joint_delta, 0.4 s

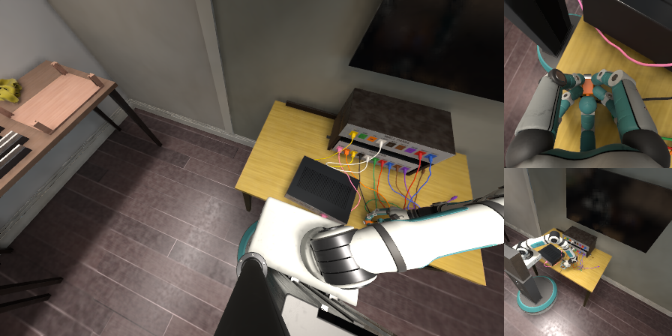R joints 54 58 97 8 63 -30, 310 -287 791, -26 56 -79, 80 -33 -50, 23, tips 0 -22 147, 21 -7 147, 11 11 146, 12 -17 93, -14 -7 146. Torso joints 714. Base. Camera -2 207 1638, 39 16 -91, 37 -93 0

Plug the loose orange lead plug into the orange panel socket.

R503508473497519501486t500500500i500500500m488491492r500500501l514508492 B500500500
